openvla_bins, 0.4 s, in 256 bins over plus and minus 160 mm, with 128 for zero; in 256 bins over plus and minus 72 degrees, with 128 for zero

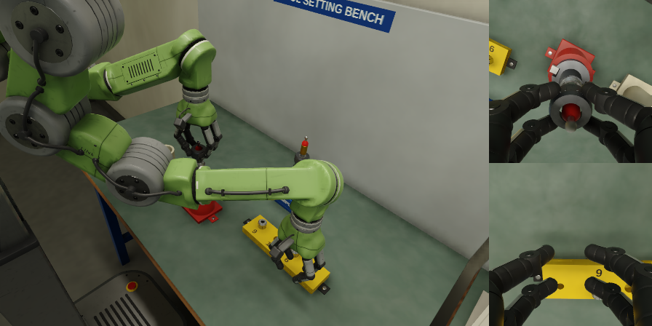R 109 229 696, -5 78 63, -71 -47 53, 28, tips 19 -22 147, 18 21 147, -18 22 146, -18 -21 147. L -119 -34 813, -5 78 63, -93 -27 26, 18, tips 19 17 146, 18 -17 146, -18 -19 146, -18 19 146. Base. Camera 712, 5 -78 -62

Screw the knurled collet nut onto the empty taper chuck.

128 128 128 128 128 128 57 128 128 128 128 128 128 128 128 128 128 128 128 127 145 142 128 128 128 7 128 128 128 128 128 128 128 128 128 128 128 128 128 128 128
